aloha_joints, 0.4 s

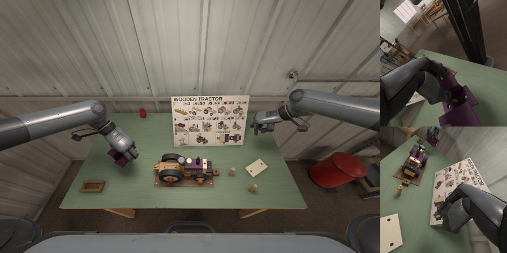R joints 61 90 -78 103 129 -46 -64, 523 -322 1013, 0 0 -100, 34 94 0, 0, tips 24 44 81, 23 47 124, 6 44 75, -13 40 67. L joints 46 87 -62 114 123 -70 -91, 409 279 990, -2 2 -100, 46 89 1, 32, tips 17 -23 124, 26 -71 125, 6 -71 124, -13 -42 57. Torso joints 776. Base. Head 0 50. Camera 127 0 1527, 64 0 -77, 0 -100 0
[0.795, 1.516, -1.075, 1.992, 2.150, -1.223, -1.591, 0.33, 0.017, -0.023, 0.124, 0.026, -0.071, 0.125, 0.006, -0.071, 0.124, -0.013, -0.042, 0.057, 1.071, 1.565, -1.358, 1.795, 2.260, -0.802, -1.113, 0.00, 0.024, 0.044, 0.081, 0.023, 0.047, 0.124, 0.006, 0.044, 0.075, -0.013, 0.040, 0.067, 0.776, 0.000, 0.000, 0.000, 0.002, 0.873]

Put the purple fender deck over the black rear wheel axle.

[0.785, 1.609, -1.042, 2.118, 2.169, -1.019, -1.301, 0.18, 0.018, -0.040, 0.120, 0.025, -0.063, 0.123, 0.006, -0.064, 0.122, -0.013, -0.041, 0.057, 1.071, 1.566, -1.358, 1.796, 2.260, -0.801, -1.113, 0.00, 0.024, 0.044, 0.080, 0.024, 0.047, 0.124, 0.006, 0.044, 0.075, -0.013, 0.040, 0.067, 0.776, 0.000, 0.000, 0.000, 0.002, 0.874]
